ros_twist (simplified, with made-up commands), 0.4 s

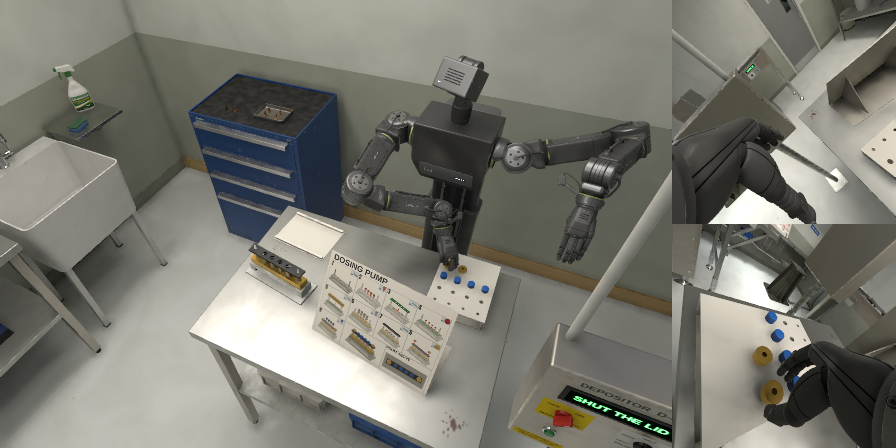R 319 113 978, -1 -1 -100, 71 70 -1, 38, tips 12 14 105, 20 64 106, 5 65 106, -8 34 55, -17 33 50. L 391 414 1302, 0 0 -100, -100 0 0, 81, tips 13 10 103, 18 -89 104, 3 -90 105, -11 -90 102, -24 -88 86. Base. Camera 1322 306 2197, -58 -38 -72, -50 87 -5

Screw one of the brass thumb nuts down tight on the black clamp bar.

right_twist: {linear: {x: 0.000, y: 0.001, z: -0.018}, angular: {x: 0.00, y: 0.00, z: 0.00}}
right_gripper: {position: 0.023}
right_thumb: {thumb_x: 0.000, thumb_y: 0.008, thumb_z: 0.000}
right_index: {index_x: 0.000, index_y: -0.012, index_z: 0.000}
right_middle: {middle_x: 0.002, middle_y: -0.012, middle_z: 0.000}
right_ring: {ring_x: 0.000, ring_y: 0.000, ring_z: 0.000}
right_little: {little_x: 0.000, little_y: 0.000, little_z: 0.000}
left_twist: {linear: {x: 0.000, y: 0.000, z: 0.000}, angular: {x: 0.00, y: 0.00, z: 0.00}}
left_gripper: {position: 0.081}
left_thumb: {thumb_x: 0.000, thumb_y: 0.000, thumb_z: 0.000}
left_index: {index_x: 0.000, index_y: 0.000, index_z: 0.000}
left_middle: {middle_x: 0.000, middle_y: 0.000, middle_z: 0.000}
left_ring: {ring_x: 0.000, ring_y: 0.000, ring_z: 0.000}
left_little: {little_x: 0.000, little_y: 0.000, little_z: 0.000}
cmd_vel: {linear: {x: 0.000, y: 0.000}, angular: {z: 0.000}}
